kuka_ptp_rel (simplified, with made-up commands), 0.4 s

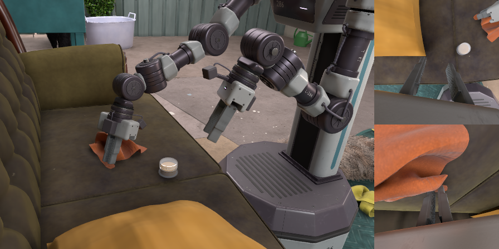R joints 43 -15 -1 30 0 -53 153, 669 11 416, 32 23 -92, -59 81 0, 9. L joints 3 1 0 129 0 -104 -20, 468 215 586, 46 1 -89, -30 -94 -16, 47. Torso joints 459. Camera 781 780 926, -37 -82 -44, -92 38 7

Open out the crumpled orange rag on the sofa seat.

R: PTP_REL {A1 0.22, A2 -0.02, A3 0.08, A4 -0.51, A5 0.03, A6 0.41, A7 0.01}
R: GRIP(5.3)
